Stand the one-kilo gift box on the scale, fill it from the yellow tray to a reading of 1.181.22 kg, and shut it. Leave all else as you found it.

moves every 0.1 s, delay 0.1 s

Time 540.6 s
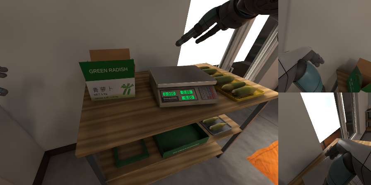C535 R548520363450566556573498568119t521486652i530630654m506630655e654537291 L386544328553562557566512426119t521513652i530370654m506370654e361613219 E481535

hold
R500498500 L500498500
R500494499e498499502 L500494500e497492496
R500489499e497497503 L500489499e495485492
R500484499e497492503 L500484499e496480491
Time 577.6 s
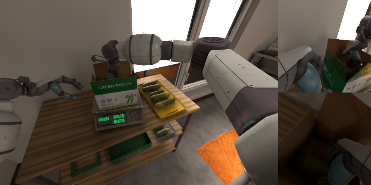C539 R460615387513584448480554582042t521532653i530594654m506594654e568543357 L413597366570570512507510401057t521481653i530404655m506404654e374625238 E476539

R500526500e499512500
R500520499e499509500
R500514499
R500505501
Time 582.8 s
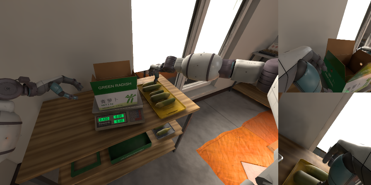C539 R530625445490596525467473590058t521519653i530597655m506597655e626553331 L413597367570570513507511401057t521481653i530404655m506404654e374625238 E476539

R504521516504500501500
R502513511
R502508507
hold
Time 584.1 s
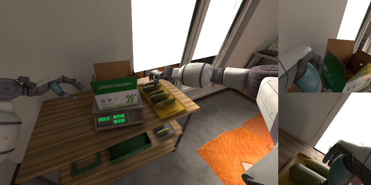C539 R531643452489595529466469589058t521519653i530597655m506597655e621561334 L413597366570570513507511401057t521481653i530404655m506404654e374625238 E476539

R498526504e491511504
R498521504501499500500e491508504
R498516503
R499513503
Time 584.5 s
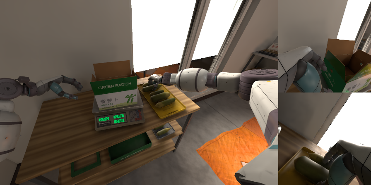C539 R530652454488595529465469588058t521519653i530597655m506597655e618565336 L413597367570570513507511401057t521481653i530404655m506404654e374625238 E476539

R498509502
R500505502
hold
hold
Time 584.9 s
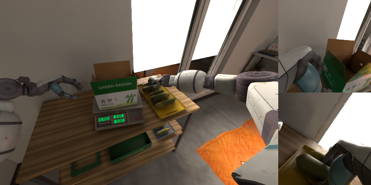C539 R530654454488595530465468588058t521518653i530596655m506597654e616567337 L413597367570570513507511401057t521481653i530404655m506404654e374625239 E476539

Ri500501500
hold
Rt500501500i500498500m500498500
Rt500504500i500495500m500495500
Rt500508500i500491500m500492500
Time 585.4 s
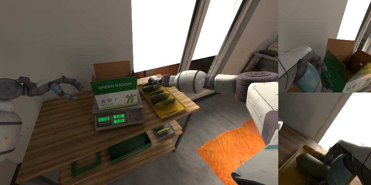C539 R530655454488595530465468588054t521520653i530594655m506594654e616567336 L413597367570570513507511401057t521481653i530404655m506404654e374625238 E476539

Rt500510500i500490500m500490500
Rt500499500i500499500m500497500
Rt501506499i500497499m500500499
R500501500t501515498i500493498m500498499
Rt502521496i500489497m500496498
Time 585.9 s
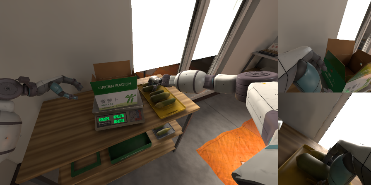C539 R530655454488595529465468588049t521521653i530590655m506591654e616567337 L413597367570570513507511401057t521481653i530404655m506404654e374625238 E476539

Rt501519497i500489498
Rt501519497i500487498m500493499
Rm500493499
hold
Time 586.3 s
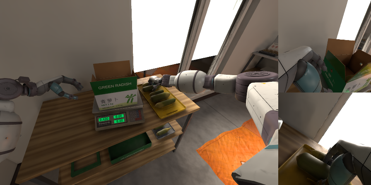C539 R530655454488595529465468588047t521524653i530590655m506591655e616567336 L413597367570570513507511401057t521481653i530404655m506404654e374625238 E476539

Rm500493498
R500499500
R500495500
R500488500
R500476500
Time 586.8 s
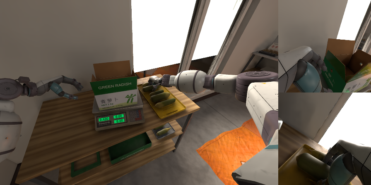C539 R530654454488595529465469588047t521523653i530590655m506590655e617566336 L413597367570570513507511401057t521481653i530404655m506404654e374625238 E476539

R500466499
R499458496t502520496i500487497m500492498
R498454493499500500500e511476496
R498450490e512474495
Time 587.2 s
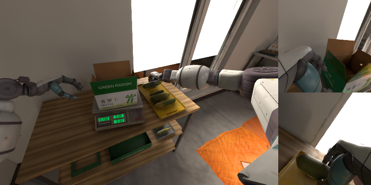C539 R530639453488595529465468588044t521524653i530588655m506589654e621558335 L413597367570570513507511401057t521481653i530404655m506404654e374625238 E476539

R497448487499500499500e513476493
R498447485499501499500e513478492
R497446484498500500500e512480492
R497445484498500500500e511481492
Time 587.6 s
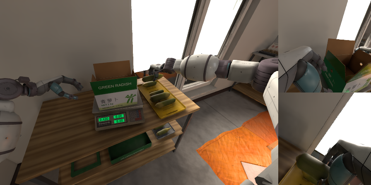C539 R529618448489595528466470589044t521524653i530588655m506589654e626549331 L413597367570570513507511401057t521481653i530404655m506404654e374625238 E476539

R496446483e509482493
R496447483499500499500
R494449483498501499500
R490453483497501499500
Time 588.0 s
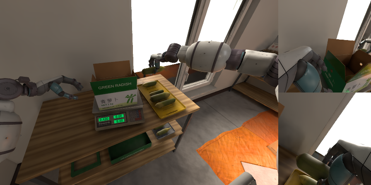C539 R527596441490596527466471589044t522524653i530588655m506589654e630542328 L413597367570570513507511401057t521481653i530404655m506404654e374625238 E476539

R486457482497501499500
R480464481496501499500e492484506
R476469480495501499500
R470475478494501498500
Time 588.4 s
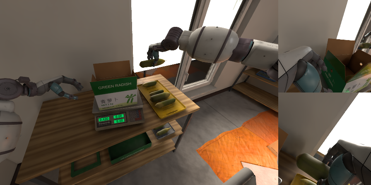C539 R520580433491597522467476591044t522524653i530588655m506589654e627536330 L413597367570570513507511401057t521481653i530404655m506404654e374625238 E476539

R466480477493502497500
R460486476492502497500e472486519
R456492475492502497500e468484520
R453495475492502497500e464486521
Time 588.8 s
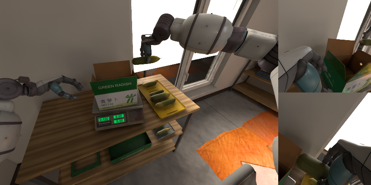C539 R506573423495599512469487594044t522524653i530588655m506589654e617531338 L413597367570570513507511401057t521481653i530404655m506404654e374625238 E476539

R452497474491502497500e461487521
R451498474491502497500e458488521
R451498474491503497500e455488520
R452497474491503497500e454489518
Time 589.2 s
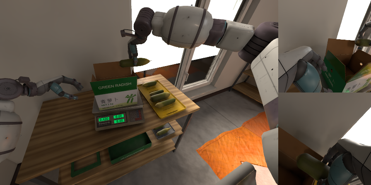C539 R486572412499600499471500596044t522524653i530588655m506589654e600526346 L413597366570570512507511401057t521481653i530404655m506404654e374625238 E476539

R453497475491502497500e455488515
R458499477492502497500e459490512
R464499480493502498500e463493510
R471497484495501499500e470495507
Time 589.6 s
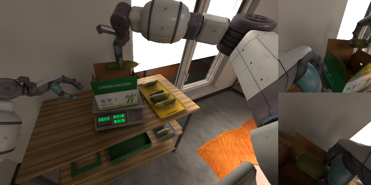C539 R467572401503599487475513596044t522524653i530588655m506589654e582522352 L413597366570570512507511401057t521481653i530404655m506404654e374625238 E476539

R478498488496501499500e476497505
R485498491497501499500e483497503
R492499495e491496501
R496500497e495499501
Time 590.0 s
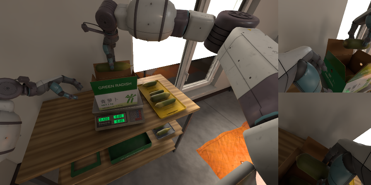C539 R458571396505598481477519595044t522524653i530588655m506589654e574521354 L413597366570570513507511401057t521481653i530404655m506404654e374625238 E476539

Re499500500
hold
hold
R501505500
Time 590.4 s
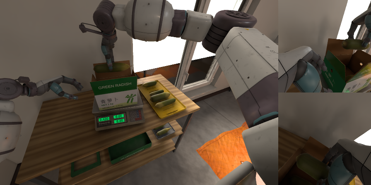C539 R458571396505598482477519595044t522524653i530588655m506589654e574521354 L413597367570570513507511401057t521481653i530404655m506404654e374625238 E476539

R500513500
R500525500
R501535500e503514502
R501543500e503517502
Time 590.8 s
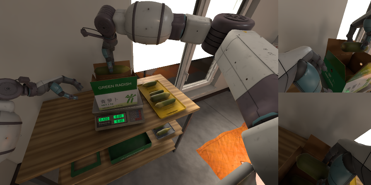C539 R458579396505598481477519595044t522524653i530588655m506589654e575526355 L413597367570570513507511401057t521481653i530404655m506404654e374625238 E476539

R501544500e503518502
R500545499e502519502
R500545499e501521502
R500540500e500519502
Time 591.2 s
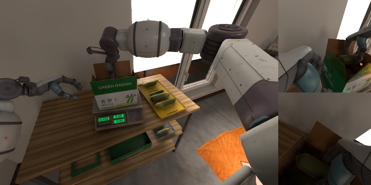C539 R458599396505598481477519595044t522524653i530588655m506589654e575534355 L413597367570570513507511401057t521481653i530404655m506404654e374625238 E476539

R501535500e500516501
R501529500500499500500e500514501
R500520500e500510501
R500514499e501507500
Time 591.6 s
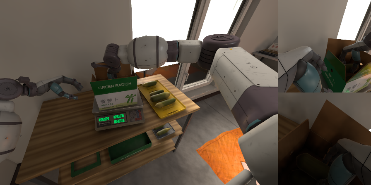C539 R458613396505598481476519595044t522525653i530588655m506589654e575540356 L413597367570570513507511401057t521481653i530404655m506404654e374625238 E476539

R500509499e500504500
hold
hold
hold
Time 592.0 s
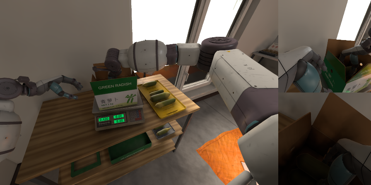C539 R458616396505598481476519595044t522525653i530588655m506589654e575541356 L413597367570570513507511401057t521481653i530404655m506404654e374625238 E476539

R500498500
hold
R500501500
R500502500
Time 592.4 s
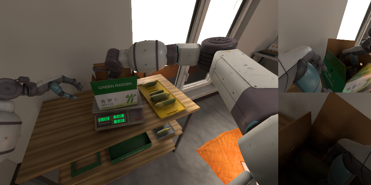C539 R458616396505598481476519595044t522525653i530588655m506589654e575541356 L413597367570570513507511401057t521481653i530404655m506404654e374625238 E476539

R500504500
R500504500
R500499500
hold
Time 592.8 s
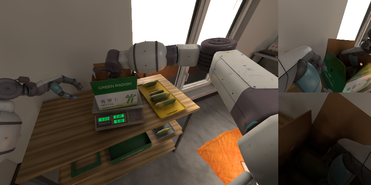C539 R458618396505598481476519595044t522525653i530588655m506589654e575542356 L413597367570570513507511401057t521481653i530404655m506404654e374625238 E476539

hold
hold
hold
hold
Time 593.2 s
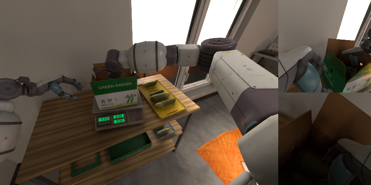C539 R458617396505598481476519595044t522525653i530588655m506589655e575542356 L413597366570570513507511401057t521481653i530404655m506404654e374625238 E476539

R500499499t500518497i499488497m501493498
Rt500508499i499495499m500497499
Rt501500500i501500500m499500500
R501500500t501500500i501501500m500501500
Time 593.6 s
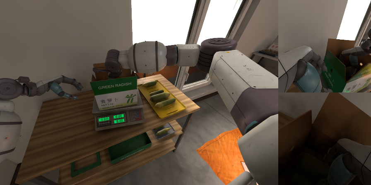C539 R458617396505598481476519595045t521524653i530589655m506589655e575542356 L413597367570570513507511401057t521481653i530404655m506404654e374625238 E476539

Rt500499500
Ri499500500m500501500
Rt500498500i500501500m500501500
Rt500496500i500503500m500504500
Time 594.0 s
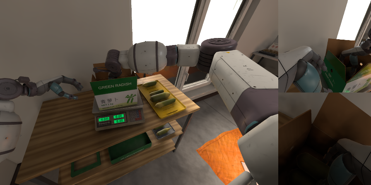C539 R458617396505598481476519595048t522523653i530591655m506592655e575542356 L413597367570570513507511401057t521481653i530404655m506404654e374625238 E476539

R500499499t500498500
Ri500502499m500503499
Ri500500499
R500495500
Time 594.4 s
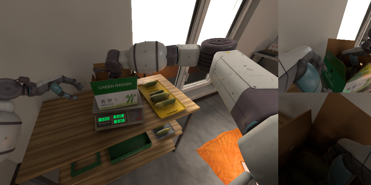C539 R458617396505598481476519595055t522521653i531596654m506595655e575542356 L413597367570570513507511401057t521481653i530404655m506404654e374625238 E476539

R500489499
R500478499i500498500
R500467498m500499500
R500456499m500499500e503479498
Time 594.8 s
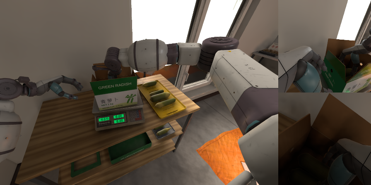C539 R458611395505598482476519595054t522521653i530594654m506596654e576538356 L413597367570570513507511401057t521481653i530404655m506404654e374625238 E476539

R500449500i500501501e501475498
R501445500e501474497
R501446500e501476497
R505449503501500500500i499500500e504477496
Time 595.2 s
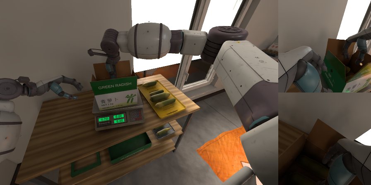C539 R459590395504598482476519595054t522521653i530595655m506595654e577528355 L413597367570570513507511401057t521481653i530404655m506404654e374625238 E476539

R511457505501500500500e509482495
R518464508502499501500e518486493
R526473510504499502500
R534485512505498502500
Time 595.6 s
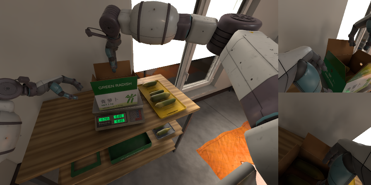C539 R464572398503599485475516596054t522521653i530595655m506595654e583522352 L413597367570570513507511401057t521481653i530404655m506404654e375625238 E476539

R541492514506498502500
R546500517507498502500e544508485
R548507519507498502500e548511482
R547512521507498502500e544514482
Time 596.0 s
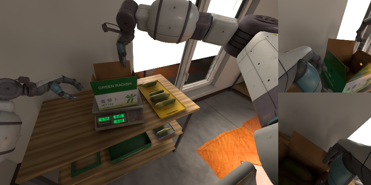C539 R481570405501600494472506596054t522521653i530595655m506595654e601525346 L413597367570570513507511401057t521481653i530404655m506404654e374625238 E476539

R544517523507498502500e541518482
R539520526507497502500e533516484
R534524529506498502500e527515486
R529530531505498502500e519517490
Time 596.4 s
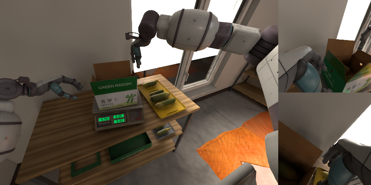C539 R499577415498600504468496595054t522521653i530595655m506595654e615532339 L413597366570570513507511401057t521481653i530404655m506404654e374625238 E476539

R525531532505499502500e514516492
R522536534504499502500e508516496
R519538536504499502500e503516499
R518541537504499501500e500517501
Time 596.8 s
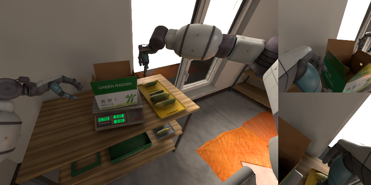C539 R510591429495599510467489594054t522521653i530595655m506595654e619539337 L413597367570570513507511401057t521481653i530404655m506404654e374625238 E476539

R517538537505499501500e499515501
R517540536505499502500e496515503
R517540536505499502500
R518539536505499501500
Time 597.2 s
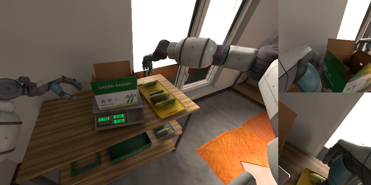C539 R517608445493599516465483592054t522521653i530595655m506595654e618545338 L413597367570570513507511401057t521481653i530404655m506404654e374625238 E476539

R517539535504499501500
R515536533504499502500
R513532530504499502500
R511526524503499501500e489509506
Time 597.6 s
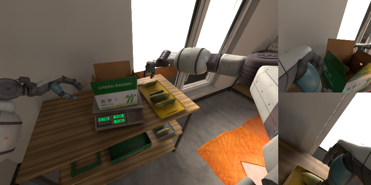C539 R525623459491597521464478591054t522521653i530595655m506595654e613553340 L413597367570570513507511401057t521481653i530404655m506404654e374625238 E476539

R508520519503499501500
R505512514
R504509508
R501504504
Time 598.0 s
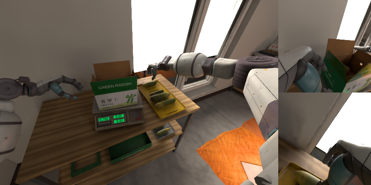C539 R528631466490597523463475589054t522521653i530595655m506595654e610555342 L413597367570570513507511401057t521481653i530404655m506404654e374625238 E476539

hold
R500501500
hold
hold
R500503501
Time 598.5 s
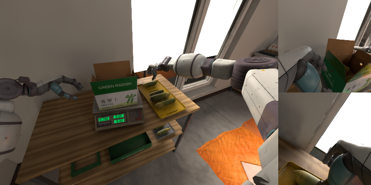C539 R528632467490597524463474589054t522521653i530595655m506595654e610555342 L413597367570570513507511401057t521481653i530404655m506404654e374625238 E476539

R499508501
R498518502
R497526504501501500500
R496532506
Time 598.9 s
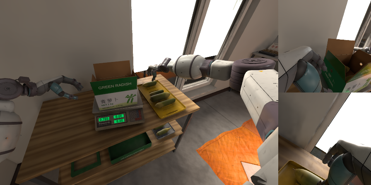C539 R528637468490597524463474589054t522521653i530595655m506595654e607559344 L413597367570570513507511401057t521481653i530404655m506404654e374625238 E476539

R496533506e485514506
R497529505
R498523504
R498518503
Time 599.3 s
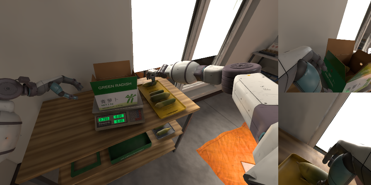C539 R526650470490597524464474590054t522521653i530595655m506595654e602564345 L413597366570570513507511401057t521481653i530404655m506404654e374625238 E476539

R499514504
R498510503
R500507502
R500504501t500501500
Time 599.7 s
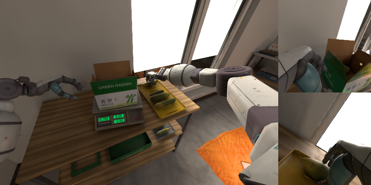C539 R526655471490596524464474590054t522520653i530595655m506595654e599567346 L413597367570570513507511401057t521481653i530404655m506404654e374625238 E476539

hold
hold
Ri500498499
Rt500504500i500494499m500496500
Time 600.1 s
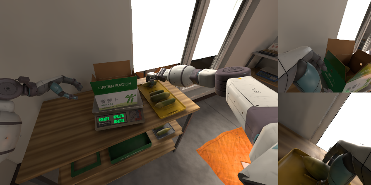C539 R526656471490596524464474590054t522521653i530594655m506595654e599567346 L413597367570570513507511401057t521481653i530404655m506404654e374625238 E476539

Rt500508500i500492500m500493500
Rt499500500i500490500m500490500
Rt500499500i500502500m500494500
Rt500507499i500498499m500501500
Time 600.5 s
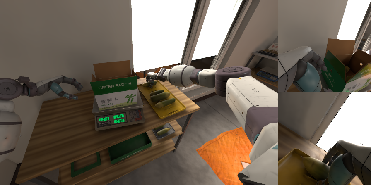C539 R526655472490596525464473589048t521520654i530589655m506588655e599567346 L413597367570570513507511401057t521481653i530404655m506404654e374625238 E476539

Rt501518497i500495498m500501499
Rt501523496i500489498m500498498
Rt502520496i500488498m500495498
Ri500487498m500493499
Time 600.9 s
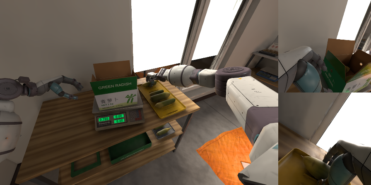C539 R526656471490596524464474590046t521525653i530591654m506591654e599567346 L413597367570570513507511401057t521481653i530404655m506404654e374625238 E476539

hold
Rm500493498
R500500500
hold
